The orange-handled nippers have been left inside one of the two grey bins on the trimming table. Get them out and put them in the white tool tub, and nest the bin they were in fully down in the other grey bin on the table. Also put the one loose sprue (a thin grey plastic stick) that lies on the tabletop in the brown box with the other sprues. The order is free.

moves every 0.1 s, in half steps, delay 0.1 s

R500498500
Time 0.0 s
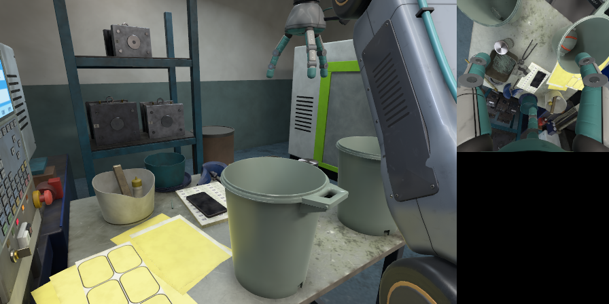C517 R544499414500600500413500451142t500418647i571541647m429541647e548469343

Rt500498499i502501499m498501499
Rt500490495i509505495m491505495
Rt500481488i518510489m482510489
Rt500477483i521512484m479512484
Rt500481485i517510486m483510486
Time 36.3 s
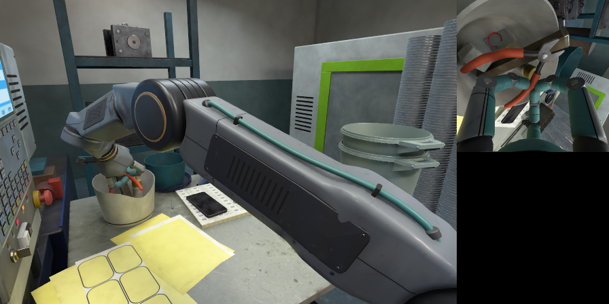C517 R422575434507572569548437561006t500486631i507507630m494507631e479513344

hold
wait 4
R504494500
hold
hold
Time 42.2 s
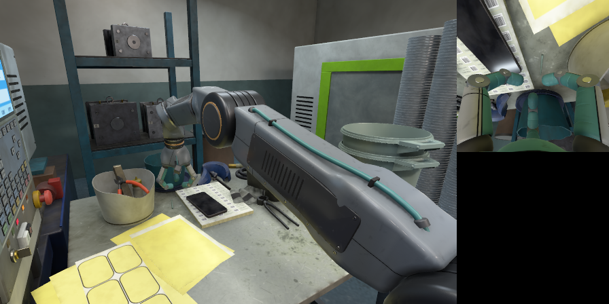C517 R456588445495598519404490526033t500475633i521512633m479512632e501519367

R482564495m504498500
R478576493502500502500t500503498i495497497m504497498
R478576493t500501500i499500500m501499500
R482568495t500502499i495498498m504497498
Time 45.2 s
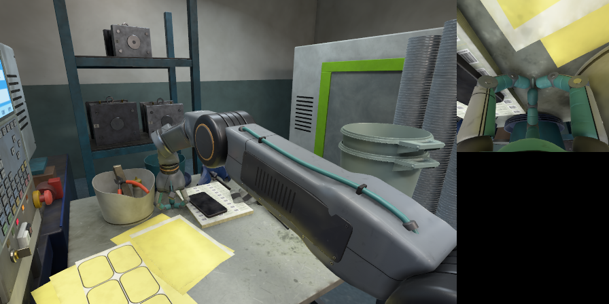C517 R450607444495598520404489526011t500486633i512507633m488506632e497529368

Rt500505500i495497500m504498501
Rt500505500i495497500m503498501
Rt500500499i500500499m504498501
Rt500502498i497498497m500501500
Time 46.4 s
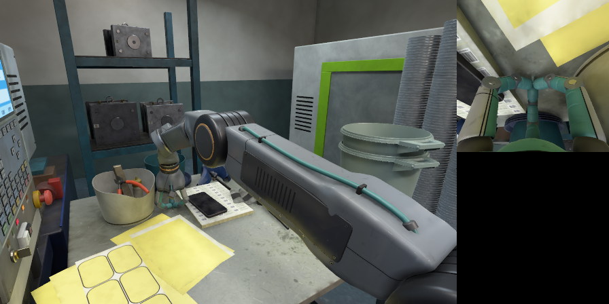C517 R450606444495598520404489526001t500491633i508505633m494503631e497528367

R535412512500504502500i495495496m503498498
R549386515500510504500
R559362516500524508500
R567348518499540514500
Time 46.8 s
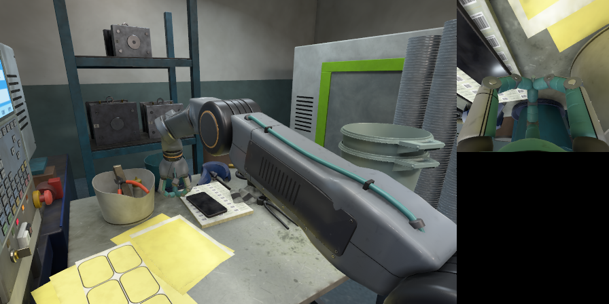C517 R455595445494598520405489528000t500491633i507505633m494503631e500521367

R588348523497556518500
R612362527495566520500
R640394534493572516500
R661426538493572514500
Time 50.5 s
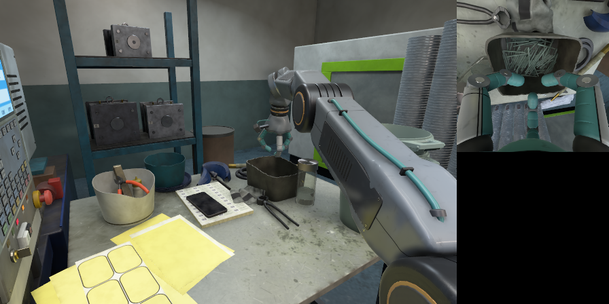C517 R542567469499598518501482598031t500476632i521512633m480512632e546516380

hold
R500496498
hold
hold
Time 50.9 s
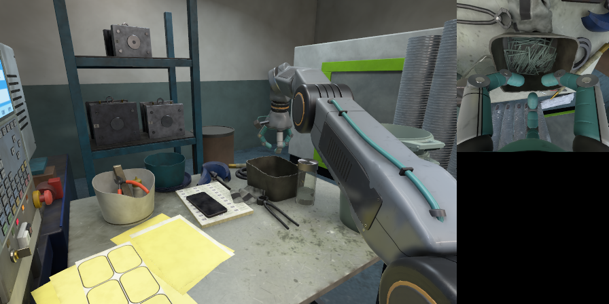C517 R542565469499598518501482598031t500476632i521512633m480512632e546517380

hold
R483496487t500491502i510506504m490506505
R462494474500500502500t500486509i517509512m483510513
R431490454500500504500t500474513i523513513m476514513
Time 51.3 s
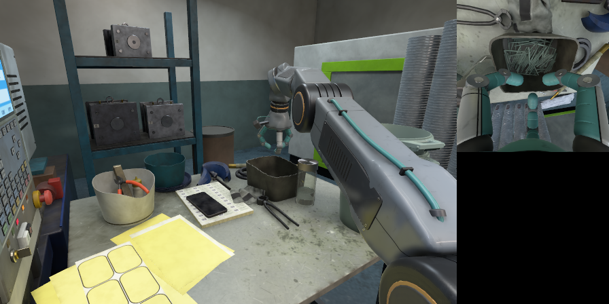C517 R541565469499598518501482598041t500472634i525515635m475514635e546516380

R406488436500500506500t500479511i518510509
R381488419500500508500m490506503
R366488408498502508500i504502501
R358492400499502510500
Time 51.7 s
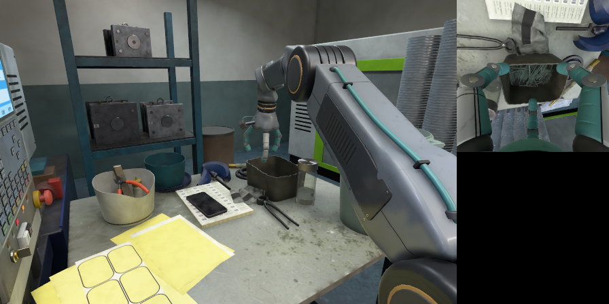C517 R526564459496598518502482598088t500449647i545526646m455526646e540500371

R357500396499502510500t500499499
R359510394499500510500t500499500
R361518392498500508500
R363528392496500508500
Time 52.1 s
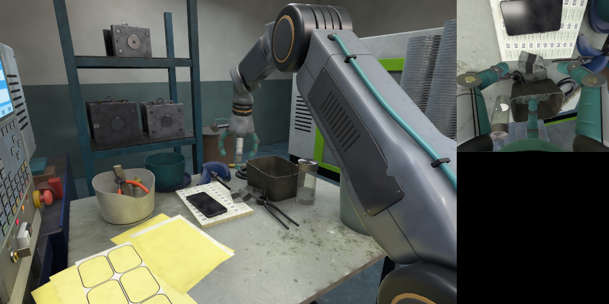C517 R503564443491598518504483598090t500447646i546526647m454526646e531486360

R365534392498500508500
R367538392499500510500
R367538392499500510500
R367538392499500510500
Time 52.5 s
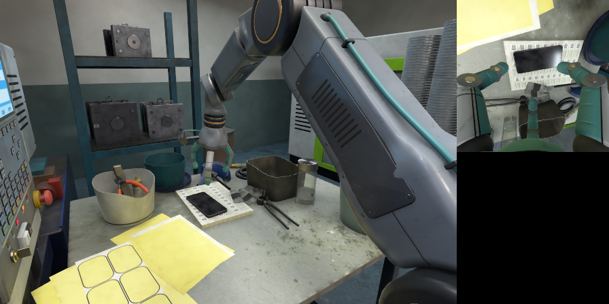C517 R482570427487598517505483598090t500447647i546526647m454526646e523480351

R372540398497502510500
R385544421
R403548450498500506500
R427548482
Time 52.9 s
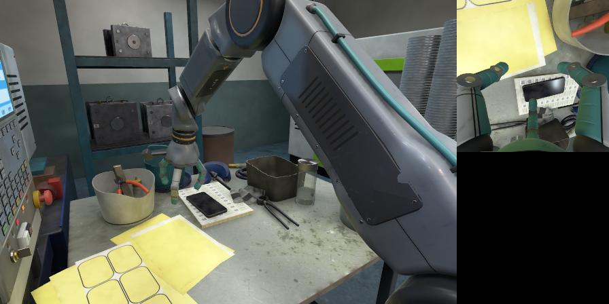C517 R462576412483597516506485599090t500447647i546526647m454526646e513479344

R448540501
R472526508
R488514507
hold
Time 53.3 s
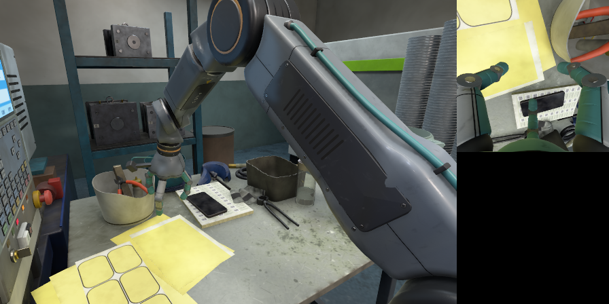C517 R453583411482597516506485599090t500447647i546526647m454526646e507484346

hold
R502498500
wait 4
R502498500
hold
hold
R500498502
R496498504
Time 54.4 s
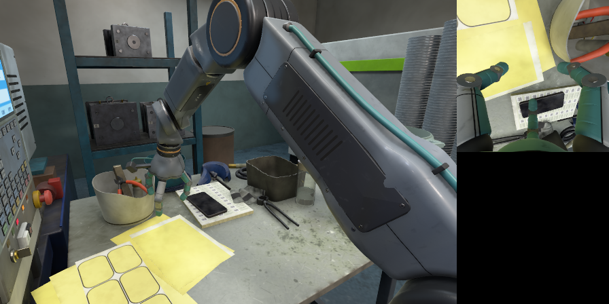C517 R453583412482597516506485599090t500447647i546526647m454526646e507485346

R492498506
R491498509
R489498509
R489496509
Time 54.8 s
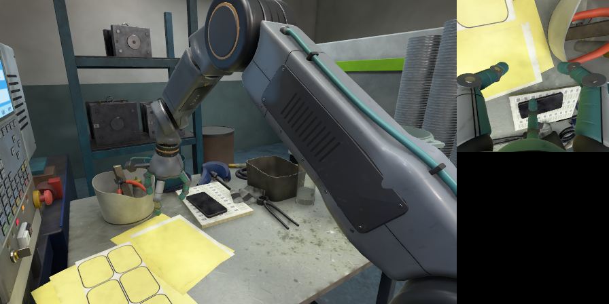C517 R452583413482597516506485599090t500447647i546526647m454526646e506486347

R489496509
R489498509i501501500
R489500509
R489498511
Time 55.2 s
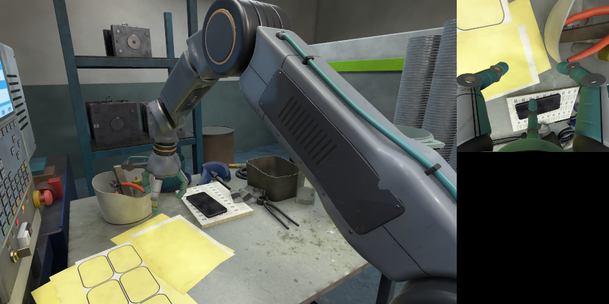C517 R450583414482597516506485599090t500447647i546526647m454526646e505488348

R489496509
R489496509
R491500509
R491502509
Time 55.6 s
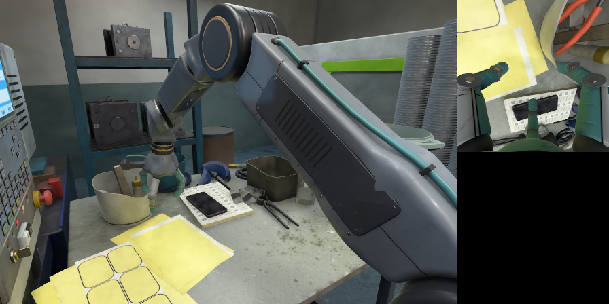C517 R448583416482597516506485599090t500447647i546526647m454526646e504490349

R492506506
R494508504
R496510502
R498508502
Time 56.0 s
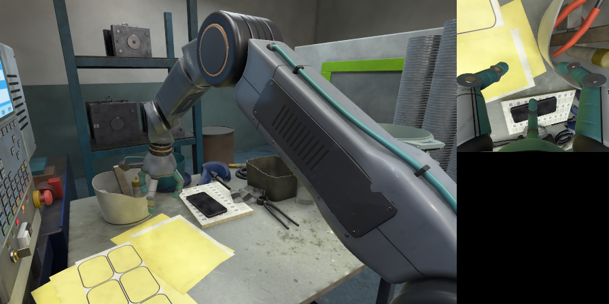C517 R447584417482597516506485599090t500447647i546526647m454526646e503491350

hold
hold
hold
hold
R502476500
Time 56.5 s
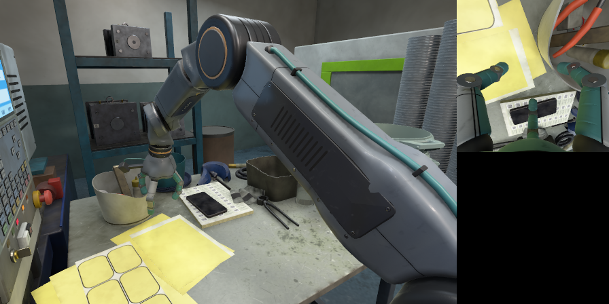C517 R446585417482597516506485599090t500447647i546526647m454526646e502492350

R504454498
R514422493
R529400486
R553382479
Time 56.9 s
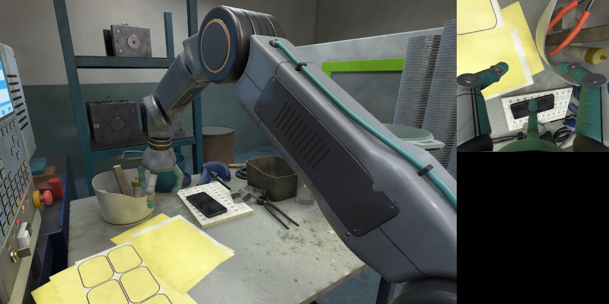C517 R447578417482597516506485599090t500447647i546526647m454526646e503490349

R572374470
R584370465
R590370462
R588376463
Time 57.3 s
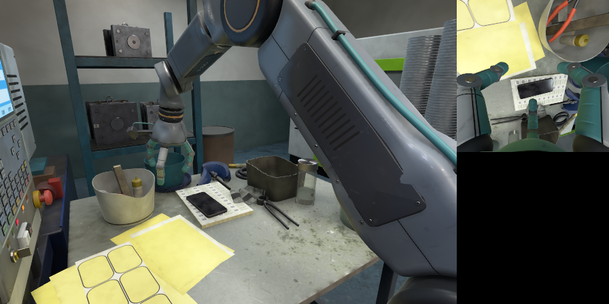C517 R457559412481597516506484599090t500447647i546526647m454526646e512478342

R584384465
R568404472
R553426479
R531456486
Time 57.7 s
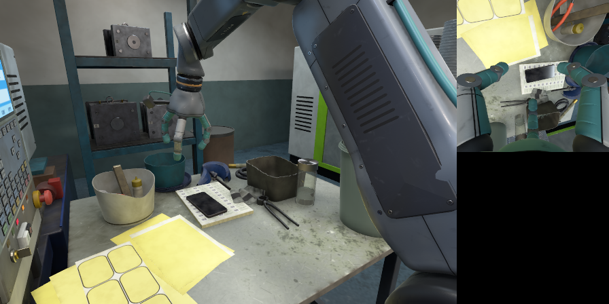C517 R470542407481597516506484599090t500447647i546526647m454526646e522468332

R516478493
hold
hold
hold
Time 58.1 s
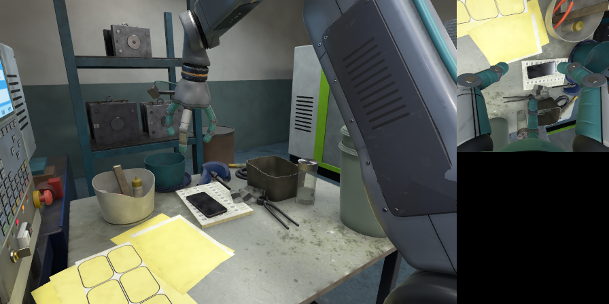C517 R472538406482597516506485599090t500447647i546526647m454526646e525466330

hold
hold
hold
hold
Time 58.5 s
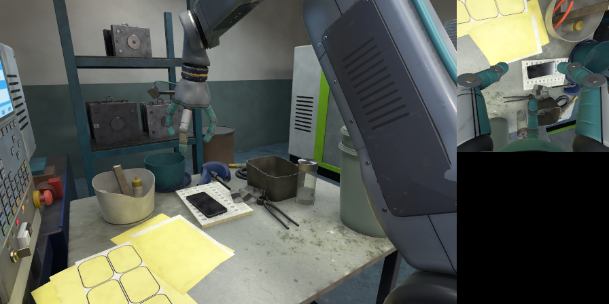C517 R472538406482597516506485599090t500447647i546526647m454526646e525466330

hold
hold
hold
hold
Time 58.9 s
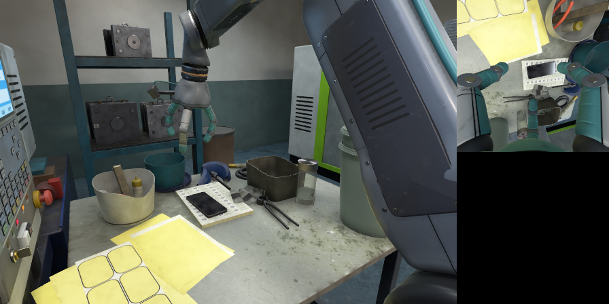C517 R472538406482597516506485599090t500447647i546526647m454526646e525466330

done
